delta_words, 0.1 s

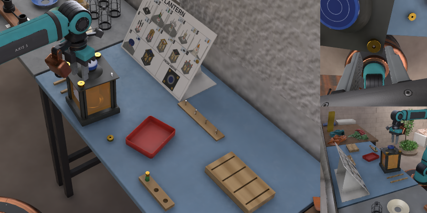R -224 1048 1206, 0 100 0, 80 0 -60, 36. Base. Camera 2105, 3 70 71, 100 -4 0

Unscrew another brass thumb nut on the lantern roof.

R down 20 B500500500
